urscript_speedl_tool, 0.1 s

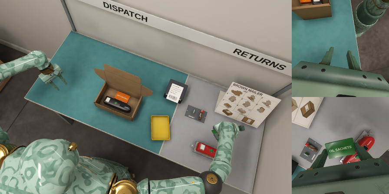R 466 1119 229, 19 98 9, 43 0 -90, 83. L -436 1081 499, 28 92 -27, -70 0 -71, 42. Base. Camera 1235, 4 93 37, 100 -5 0

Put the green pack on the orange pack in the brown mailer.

speedl(in_tool([0.000, 0.000, 0.000, 0.00, 0.00, 0.00]), a=5) # right
rq_move(75) # right
speedl(in_tool([0.000, 0.000, 0.000, 0.00, 0.00, 0.00]), a=5) # left
rq_move(157) # left
set_base([0.009, 0.089, -0.38])
